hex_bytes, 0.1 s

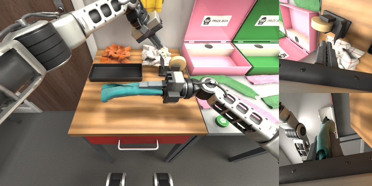R 10 311 262, -100 0 0, 0 100 0, 22. L 87 291 489, 63 78 8, -78 62 10, 2. Base. Head 0 52. Camera 1249, 0 79 62, 100 0 0

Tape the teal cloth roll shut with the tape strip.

800800800800800800E487FB7F07E7800800800FFB800800800800800
